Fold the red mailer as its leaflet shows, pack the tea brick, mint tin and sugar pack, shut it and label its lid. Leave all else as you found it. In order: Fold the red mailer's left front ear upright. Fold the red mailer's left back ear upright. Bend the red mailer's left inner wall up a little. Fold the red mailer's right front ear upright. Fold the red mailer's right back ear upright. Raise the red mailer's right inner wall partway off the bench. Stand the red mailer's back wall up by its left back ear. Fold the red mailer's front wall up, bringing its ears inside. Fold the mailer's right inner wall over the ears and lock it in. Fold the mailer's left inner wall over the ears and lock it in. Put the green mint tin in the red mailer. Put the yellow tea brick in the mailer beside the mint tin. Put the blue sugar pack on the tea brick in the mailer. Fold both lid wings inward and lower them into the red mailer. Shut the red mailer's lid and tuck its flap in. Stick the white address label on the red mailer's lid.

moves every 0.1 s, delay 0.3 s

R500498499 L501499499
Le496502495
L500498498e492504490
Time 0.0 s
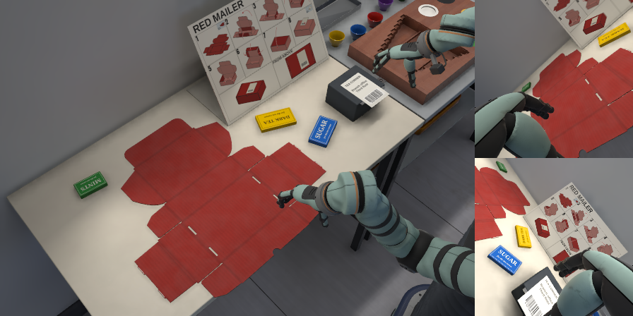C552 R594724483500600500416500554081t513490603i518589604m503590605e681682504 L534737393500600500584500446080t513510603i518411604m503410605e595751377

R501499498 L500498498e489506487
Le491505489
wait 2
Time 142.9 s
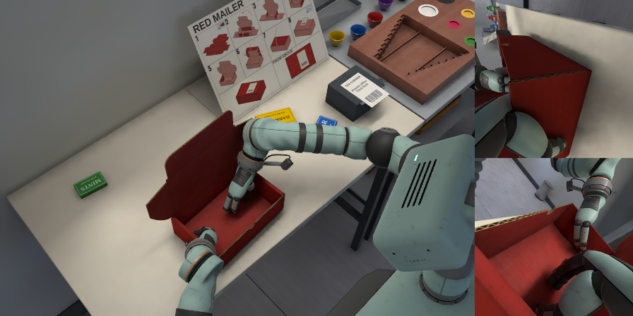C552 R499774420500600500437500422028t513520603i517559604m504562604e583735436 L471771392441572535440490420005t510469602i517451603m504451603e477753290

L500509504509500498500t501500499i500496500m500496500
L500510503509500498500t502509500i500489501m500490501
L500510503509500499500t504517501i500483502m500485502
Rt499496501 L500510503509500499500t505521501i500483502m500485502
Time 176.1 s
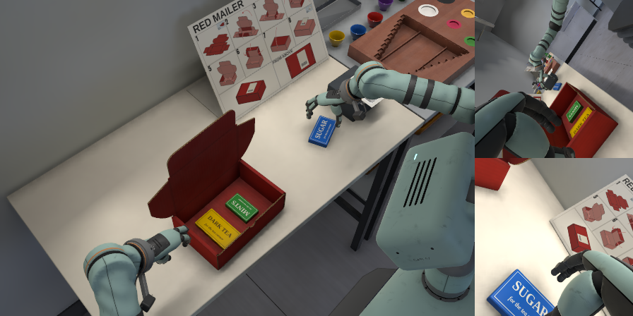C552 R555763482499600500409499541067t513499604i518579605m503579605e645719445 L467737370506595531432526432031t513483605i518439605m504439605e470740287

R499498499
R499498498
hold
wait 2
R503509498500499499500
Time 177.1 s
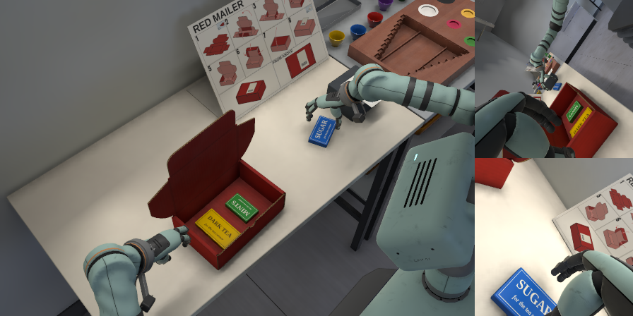C552 R555766481500600500408500540067t513499604i518579605m503579605e645720445 L467737370506595531432526432031t513483605i518439605m504439605e470740287

R501503499
hold
Rt500503500i500497500m500497500
Rt500505500i500495500m500495500
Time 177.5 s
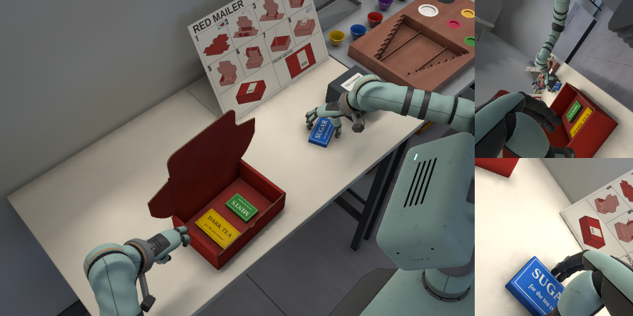C552 R556774481500600500408500540067t513499604i518579605m503579605e645725443 L467737370506595531432526432031t513483605i518439605m504439605e470740287

Rt500505500
Rt500505500i500495500m500495500
Rt500505500i500495500m500495500
Rt499505500i500495500m500495500
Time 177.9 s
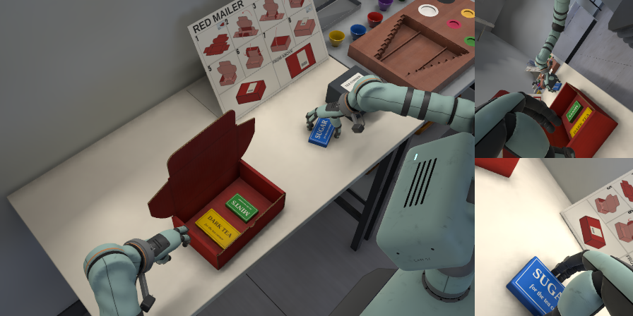C552 R556774481500600500408500540061t513502604i518576605m503576605e645725443 L467737370506595531432526432031t513483605i518439605m504439605e470740287

Rt499505500i500495500m500495500
Rt499500500i500499500m501500500
Rt500505500i500498500m500499500
Rt501510500i500495500m500498500
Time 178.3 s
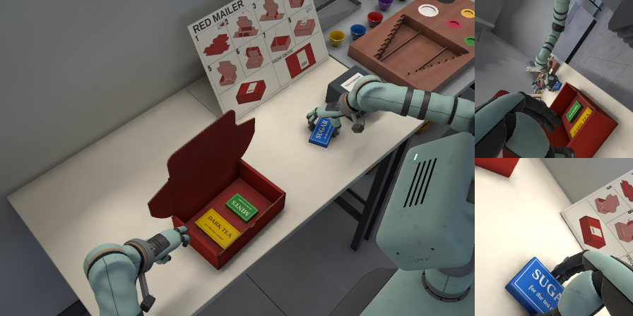C552 R556774481500600500408500540051t513507604i518571605m503571605e645725443 L467737370506595531432526432031t513483605i518439605m504439605e470740287

R500497499t501514499i500493499m500496499
R500487499
R501477499t501513499i500491499m500494499
R501473499500499500500
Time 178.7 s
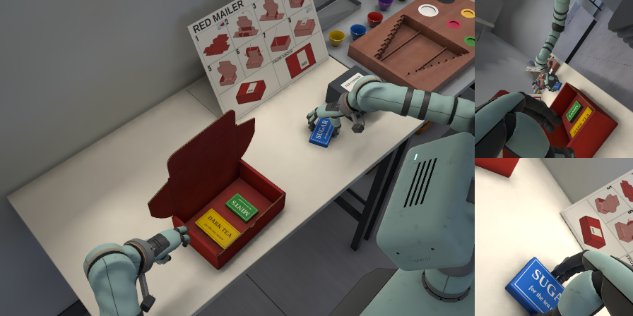C552 R556774481500600500408500540050t513508605i518570605m503571606e645725443 L467737370506595531432526432031t513483605i518439605m504439605e470740287

R500474499
R500483499
hold
hold
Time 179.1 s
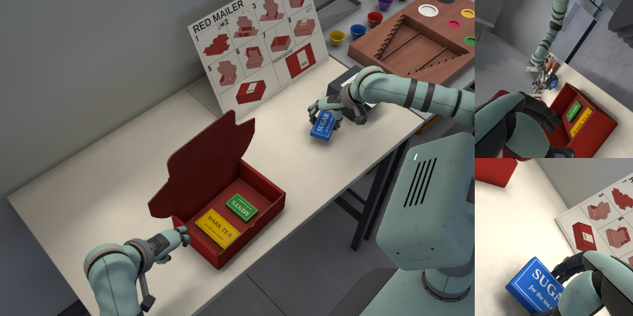C552 R556765481500600500408500539048t513509605i518569605m503570605e646720444 L467737370506595531432526432031t513483605i518439605m504439605e470740287

hold
R501484499500496500500
R499470497500491500500
R491466487500486500500
R483469477500483500500
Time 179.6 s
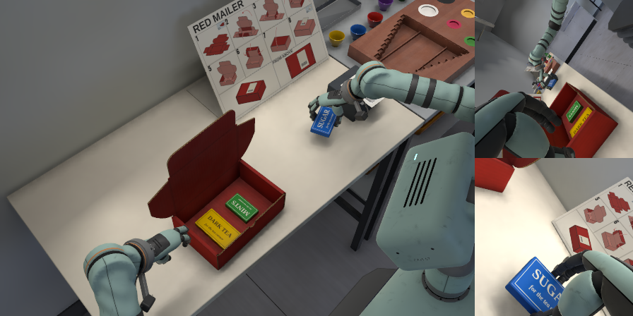C552 R556763481500600500408500539048t513509605i518569605m503570605e646718445 L467737370506595531432526432031t513483605i518439605m504439605e470740287

R475480467500483500500
R470491460500484500500e477511506
R468496458499485500500
R468497458499485500500
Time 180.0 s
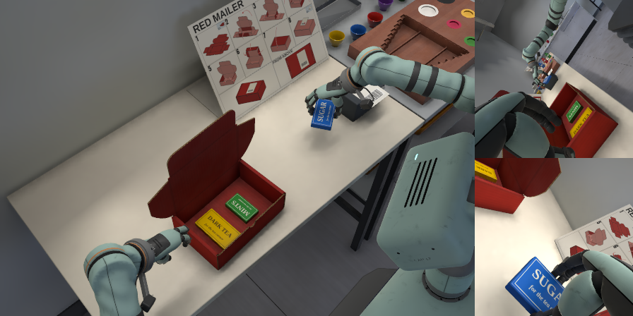C552 R552750476500600500402500520048t513509605i518569605m503570605e643713447 L467737370506595531432526432031t513483605i518439605m504439605e470740287

R467498459500484500500
R466498459500484501500
R465498460499485501500
R465499462500485500500
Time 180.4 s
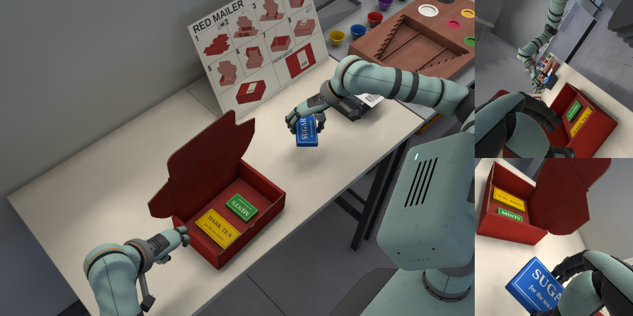C552 R539748458501600500400501497048t513509605i518569605m503570605e632717449 L467737370506595531432526432031t513483605i518439605m504439605e470740287

R464499463500485500500
R463498463500485501500
R463499463500485501500e453510492
R464499463500485501500e452508488
